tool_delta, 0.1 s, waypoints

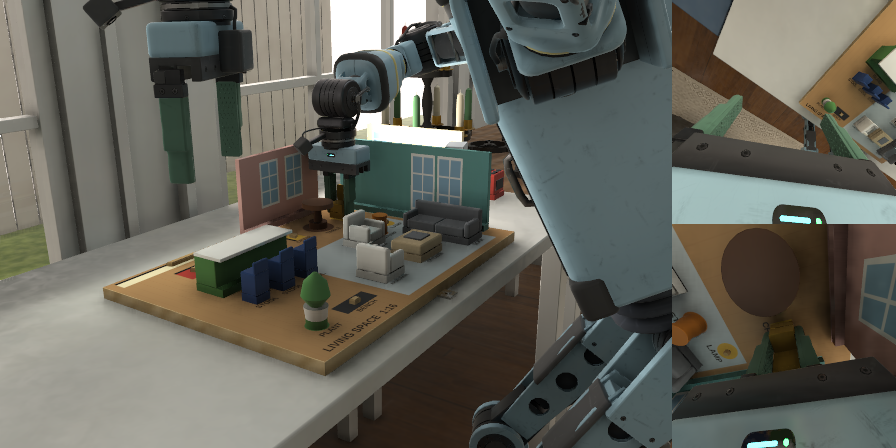R -1 354 1246, 1 100 0, -81 1 59, 30. L -123 124 624, 0 100 -1, 21 1 98, 110. Base. Camera 393, -1 30 95, 100 3 0

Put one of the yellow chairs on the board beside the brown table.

R500500501500500501490 L500499500499500500500 B500500500
